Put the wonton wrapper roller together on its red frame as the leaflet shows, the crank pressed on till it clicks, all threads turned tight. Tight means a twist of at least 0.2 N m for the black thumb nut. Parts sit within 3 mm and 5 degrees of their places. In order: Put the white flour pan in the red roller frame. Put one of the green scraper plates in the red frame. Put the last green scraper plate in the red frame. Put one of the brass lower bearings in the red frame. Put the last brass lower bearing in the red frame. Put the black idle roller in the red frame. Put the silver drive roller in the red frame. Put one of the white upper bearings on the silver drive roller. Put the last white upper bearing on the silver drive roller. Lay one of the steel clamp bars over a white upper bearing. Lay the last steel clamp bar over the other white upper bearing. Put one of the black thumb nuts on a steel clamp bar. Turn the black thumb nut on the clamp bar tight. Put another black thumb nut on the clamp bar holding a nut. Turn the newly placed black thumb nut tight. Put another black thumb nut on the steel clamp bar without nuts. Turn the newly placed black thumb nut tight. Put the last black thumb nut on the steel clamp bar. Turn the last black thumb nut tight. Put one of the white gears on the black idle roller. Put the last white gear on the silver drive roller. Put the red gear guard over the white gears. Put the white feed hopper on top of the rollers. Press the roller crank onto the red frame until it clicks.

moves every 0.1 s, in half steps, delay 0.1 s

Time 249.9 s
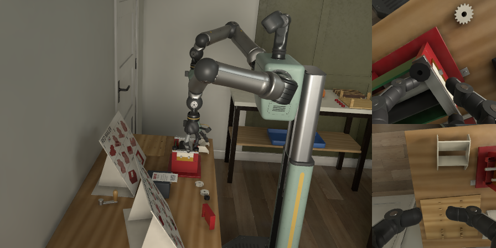C521 R522654768500600500497500400027t500477629i523602629m500521630r477602629e575567817 L523694669500600501442501419041t500524645i523397629m500466648r477398629e529583606

L545500470m500510499
L547500512m500514498
L542500548
L506500548m500502500
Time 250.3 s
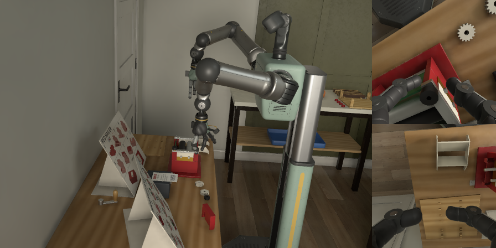C521 R522653767500600500497500400027t500477629i523602629m500521630r477602629e575567817 L531694671500600501442500419029t500525645i523397629m500478646r477398629e528584609

L472498531m500498500
L463498533
L470500537t500494499e493500529
L489500524t500491498e496498520
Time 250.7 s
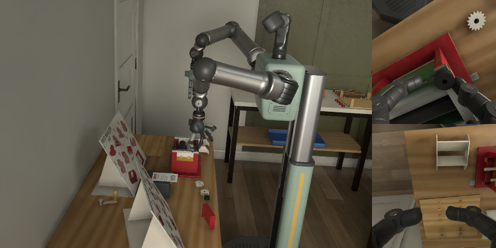C521 R522654767500600500497500400027t500477629i523602629m500521630r477602629e575567817 L524695677500600499442500418039t500533646i523397629m500477646r477398629e527584615

Lt500489498
L498496512t500487497
Lt500485497
L499496504t500483496
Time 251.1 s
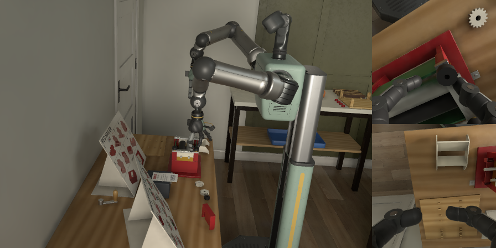C521 R522654767500600500497500400027t500477629i523602629m500521630r477602629e575567817 L524695677500600499443500418039t500533646i523397629m500476646r477398629e527584616

L504494480t500482496
L507494462t500482496
L509496471t500486496
L508498486
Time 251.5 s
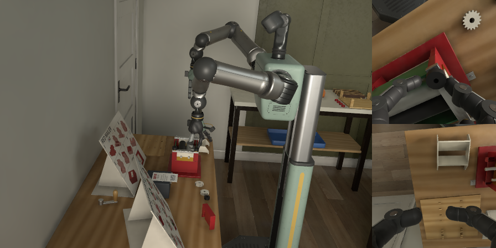C521 R522654768500600500497500400027t500477629i523602629m500521630r477602629e575567817 L525694672500600500442500419026t500520644i523397629m500476646r477398629e528584609

L506498495t500495498
Lt500497499
Lt500498500
L504498499500502500500t500501501m500502500
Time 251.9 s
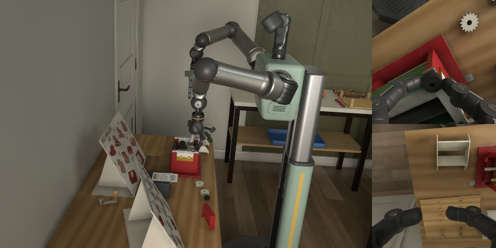C521 R522654768500600500497500400027t500477629i523602629m500521630r477602629e575567817 L525694672500600500442500419025t500519643i523397629m500476646r477398629e528584609

L504498499500506500500t500503501m500506500
L504498499500510500500t500503501m500509500
L503498497500514500500t500498500m500505499
L503498497500520500500t500482493i500503503m500524489r500504503
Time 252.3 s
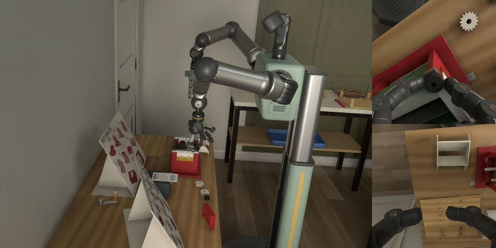C521 R522654768500600500497500400027t500477629i523602629m500521630r477602629e575567817 L525694672500600500436500423023t500521645i523397629m500481647r477398629e528583609

L503500497502532501500t500469484i500505505m500541474r500506505e502492501
L503500497502552501500t500464479i500506505m500547465r500506505
L503498497500580500500i500506505r500506505
L502498499500598500500i500506505m500548465r500506505e502480513
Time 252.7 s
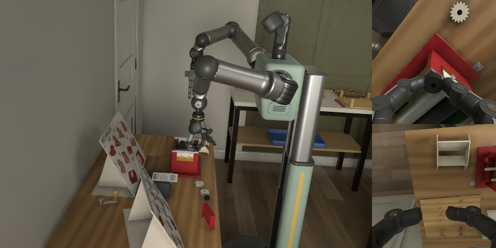C521 R522654768500600500497500400027t500477629i523602629m500521630r477602629e575567817 L525694672500600500411500455018t500518643i523403634m500482645r477404634e529581610

L505498497502604501500i500507505r500507505
L505496497502606501500i500507505r500507504
L503498497502608501500r500507504e504478516
L503498497501606502500i500505503r500507504
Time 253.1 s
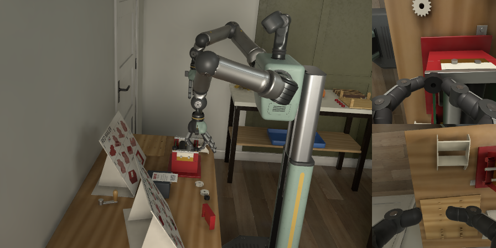C521 R522654768500600500497500400027t500477629i523602629m500521630r477602629e575567817 L525694672500600501406500533018t500518643i523410639m500482645r477412640e529576613

L504496495501610502500r500507504
L504498495500610500500i500503502r500507504e502492509
L504498495500608500500i500504502e499502502
L504498495501606502500
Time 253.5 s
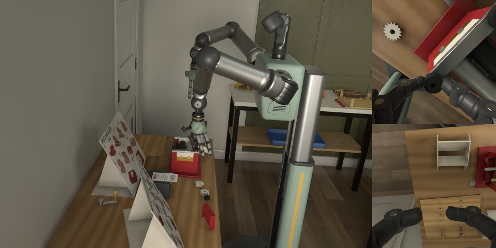C521 R522654768500600500497500400027t500477629i523602629m500521630r477602629e575567817 L525694672500600500459500591018t500518643i523415642m500482645r477420644e530574615

L504498495501608502500e500500500
L504496495502608501500i500502501r500501500e499504496
L502498494500606500500
L502498494502608501500t500465479i500503501r500501500e500500500
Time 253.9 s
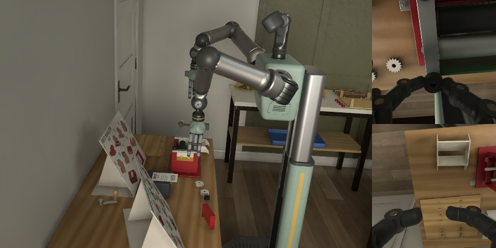C521 R522654768500600500497500400027t500477629i523602629m500521630r477602629e575567817 L525694672500600500538500592018t500518643i523418644m500482645r477422645e530573615

L502496494502610501500e500506494
L502498494502590501500
L502498494500548500500i500502501
hold
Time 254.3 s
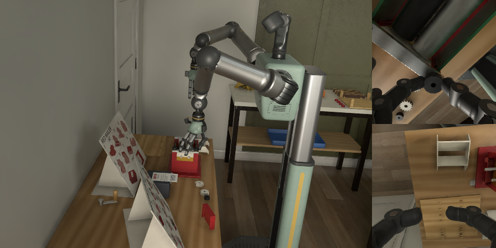C521 R522654768500600500497500400027t500477629i523602629m500521630r477602629e575567817 L526694672500600500585500552018t500518643i523421644m500482645r477422645e530573615

L502498499500498500500
hold
hold
hold
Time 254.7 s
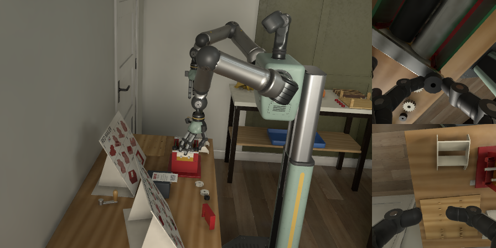C521 R522654768500600500497500400027t500477629i523602629m500521630r477602629e575567817 L526694672500600500585500553018t500518643i523422645m500482645r477422645e530573616

hold
L503498497502496501500t500473486m500539477
L503498497502490501500t500490497m500515495
L501498496500488500500t500501500m500501500
L501498498500484500500m500500499
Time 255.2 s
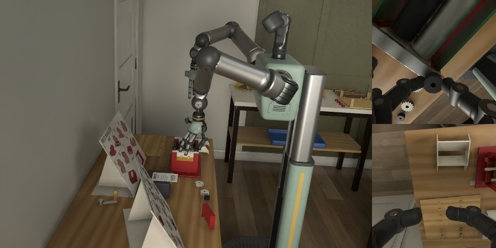C521 R522654768500600500497500400027t500477629i523602629m500521630r477602629e575567817 L526694672500600501582500558020t500518644i523422645m500481646r477422645e530574615

L502500499501454498500m500500499
L502500499501420498500t500500499m500500499
L502500499498406499500t500501499m500499500e495518490
L501498498498404499500
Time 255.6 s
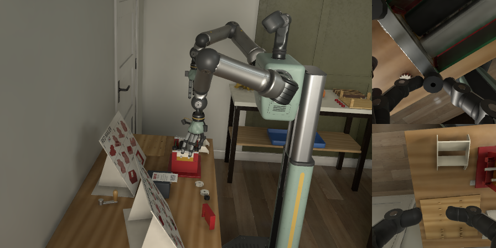C521 R522654768500600500497500400027t500477629i523602629m500521630r477602629e575567817 L526694672500600501550499587024t500521644i523422645m500479646r477422645e529577613

L502498499500402500500t500501499
L502500499500408500500t500501500e497516489
L503500497500444500500
Li500498499r500498499
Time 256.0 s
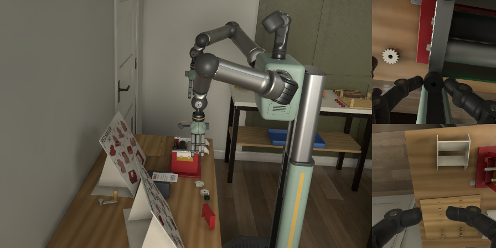C521 R522654768500600500497500400027t500477629i523602629m500521630r477602629e575567817 L525694672500600501484499599026t500522643i523422645m500479646r477422645e529580611

hold
hold
L501498498500500500500
Lt500502502i500477485m500500501r500477485
L502500499500504500500t500498502m500503501
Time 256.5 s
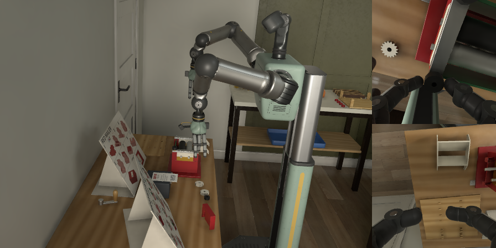C521 R522654768500600500497500400027t500477629i523602629m500521630r477602629e575567817 L525694672500600501480499598027t500523644i523415642m500479646r477416642e529580610

L502500499500510500500t500494501i500482487m500507501
L502500499500512500500m500505500
L502498499500514500500t500499500m500501500
L502498499500522500500t500486494i500501500m500522490r500502501
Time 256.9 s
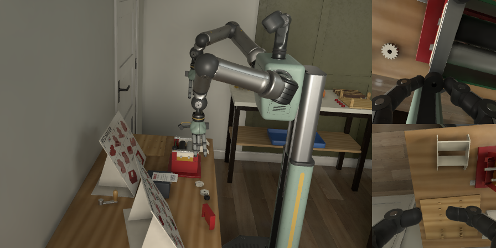C521 R522654768500600500497500400027t500477629i523602629m500521630r477602629e575567817 L526694672500600501488499599022t500520645i523399631m500481647r477398630e529580611

L502500499500532500500t500473486i500503502m500541475r500506505
L501500498502536501500t500464478i500505504m500551461r500506505
L501498498501536502500i500505504m500550462r500506505
L502498499499536502500i500504503r500506505
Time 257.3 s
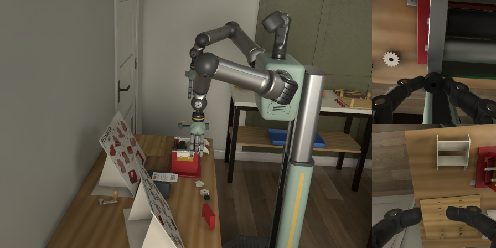C521 R522654768500600500497500400027t500477629i523602629m500521630r477602629e575567817 L526695672500600501511499599018t500518644i523406637m500483646r477403634e529579612

L502496499500534500500i500503502r500507504
L501496498502522501500r500507504
Li500501500r500507504
Lr500507504
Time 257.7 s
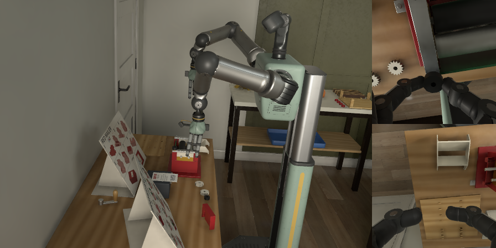C521 R522654768500600500497500400027t500477629i523602629m500521630r477602629e575567817 L526695672500600500530500595017t500518644i523412641m500483646r477412639e529578612

Lt500466480i500498499r500507504
L496498499500504500500r500507504
L496496499500520500500
L496496499502536501500e503488509
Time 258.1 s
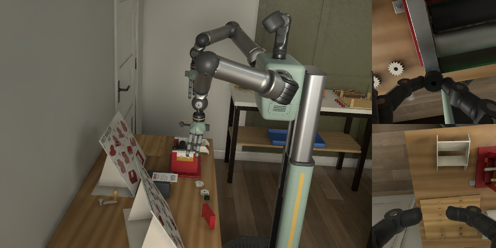C521 R522654768500600500497500400027t500477629i523602629m500521630r477602629e575567817 L526695672501600500534500594017t500518644i523413641m500483646r477419644e529578613

L496498501501554502500
L501500498500500500500
L500498500
hold
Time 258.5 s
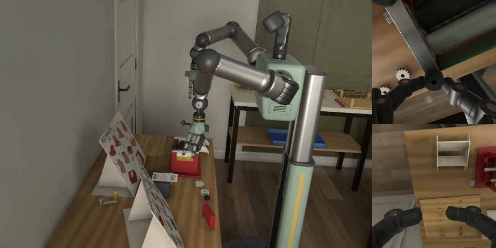C521 R522654768500600500497500400027t500477629i523602629m500521630r477602629e575567817 L527695671501600500545500589016t500518644i523412641m500484645r477421645e529577613

hold
hold
L500498500502502501500
L500498500502514501500
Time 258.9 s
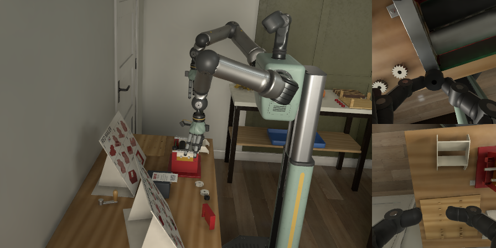C521 R522654768500600500497500400027t500477629i523602629m500521630r477602629e575567817 L527695672501600500545500589016t500517644i523412641m500484645r477421645e529577613

L498498499502526501500
L500498500502534501500
L500498500502534501500
L494498505502520501500m500547465r500501500
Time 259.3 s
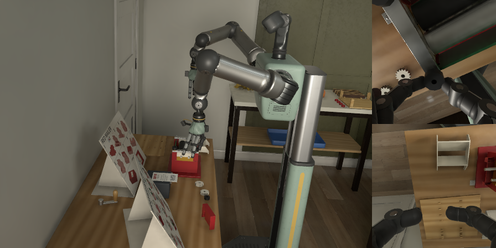C521 R522654768500600500497500400027t500477629i523602629m500521630r477602629e575567817 L527695671502600499562499579011t500515643i523412641m500486645r477421645e529576613

L491496508501506502500
hold
hold
L500500500500500500500
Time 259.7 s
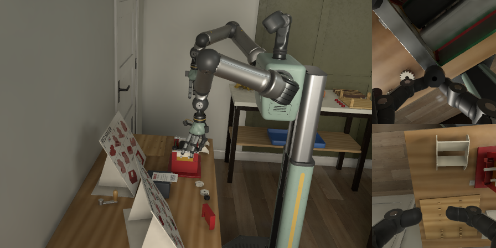C521 R522654768500600500497500400027t500477629i523602629m500521630r477602629e575567817 L527695670501600499567500575010t500515643i523412641m500487644r477422645e529576614

hold
L493496508t500472483m500538470
Lm500535472
hold
Lt500481489i500497498m500528481r500495498
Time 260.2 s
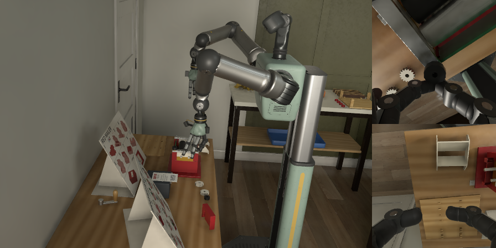C521 R522654768500600500497500400027t500477629i523602629m500521630r477602629e575567817 L529696669502600499567500574000t500508641i523412641m500497641r477422645e529576613

L491496510t500500499i500496497m500504498r500485492
Lt500518503i500491493m500480505r500482489
Lt500521504m500474506r500483488
Lt500520503i500492494m500474505r500487490
Lt500512502m500483502r500492494
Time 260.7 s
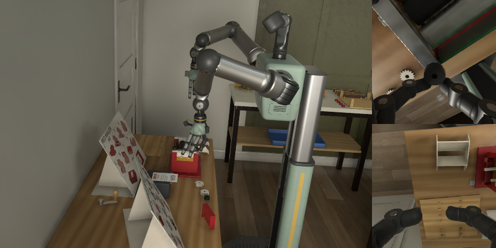C521 R522654768500600500497500400027t500477629i523602629m500521630r477602629e575567817 L527695671501600499567500574026t500523644i523407637m500479646r477403634e529576614

Lt500505501m500495500
Lt500501501i500496496m500501500
Lt500499500i500496496m500503500
Lm500503500
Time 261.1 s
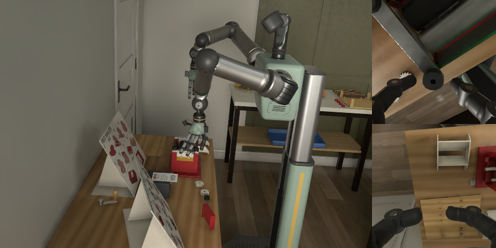C521 R522654768500600500497500400027t500477629i523602629m500521630r477602629e575567817 L527695671501600499567500574042t500530645i523403634m500471647r477397629e529576614

Li500498498
Lt500499500
hold
Li500496497
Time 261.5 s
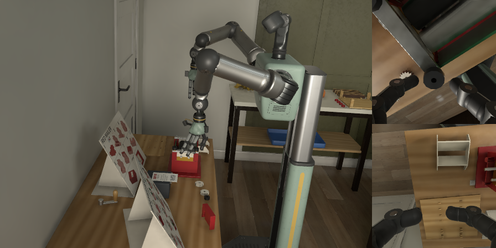C521 R522654768500600500497500400027t500477629i523602629m500521630r477602629e575567817 L527695671501600499567500575039t500529645i523405635m500473647r477397629e529576614

hold
L504498499502500501500i500495496
Li500496496
Li500496496
